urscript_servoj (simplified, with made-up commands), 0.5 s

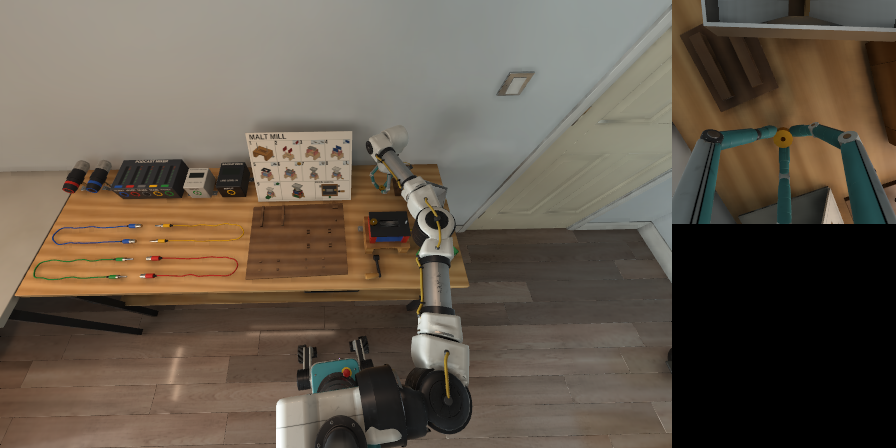R joints 98 21 -97 39 95 -86 -104, 802 -303 43, 0 0 -100, -52 85 0, 19, tips 0 -17 199, 13 7 199, -13 8 199. Torso joints 253. Base. Camera 156 -14 978, 46 -6 -88, -13 -99 0
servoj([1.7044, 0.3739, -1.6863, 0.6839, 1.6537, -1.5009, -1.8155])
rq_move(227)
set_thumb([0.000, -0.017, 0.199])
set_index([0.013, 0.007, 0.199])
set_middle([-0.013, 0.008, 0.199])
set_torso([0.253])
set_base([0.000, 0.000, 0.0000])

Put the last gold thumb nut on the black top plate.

servoj([1.8703, 0.6908, -1.6766, 1.2823, 1.6866, -1.6119, -2.1001])
rq_move(249)
set_thumb([0.000, -0.004, 0.194])
set_index([-0.005, -0.002, 0.192])
set_middle([0.006, -0.003, 0.191])
set_base([0.000, 0.000, -0.0002])
